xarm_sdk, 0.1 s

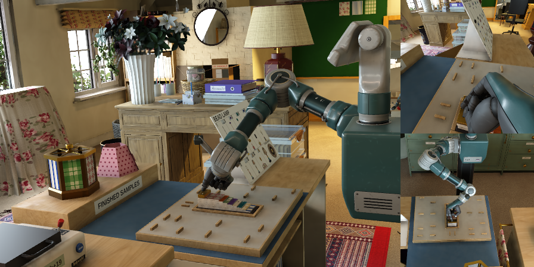R 580 -153 85, 61 -5 -79, -7 -100 0, 0, tips 21 44 80, 17 47 124, 6 44 75, -10 40 66, -22 38 60. Camera -42 1227 597, 40 -89 -21, -91 -40 -6
arm.set_servo_cartesian([579.8, -153.3, 84.6, 179.8, -37.7, -3.9])
arm.set_gripper_position(0)
arm.move_thumb(20.8, 44.0, 80.2)
arm.move_index(17.3, 47.1, 124.3)
arm.move_middle(5.8, 43.7, 74.5)
arm.move_ring(-10.1, 40.2, 66.5)
arm.move_little(-22.2, 38.5, 59.6)

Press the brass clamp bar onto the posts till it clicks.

arm.set_servo_cartesian([579.3, -153.3, 81.2, 179.8, -37.3, -3.8])
arm.move_thumb(20.7, 44.1, 80.3)
arm.move_index(15.8, 51.9, 125.9)
arm.move_middle(5.8, 43.7, 74.4)
arm.move_ring(-9.9, 40.1, 67.0)
arm.move_little(-21.9, 38.4, 59.3)
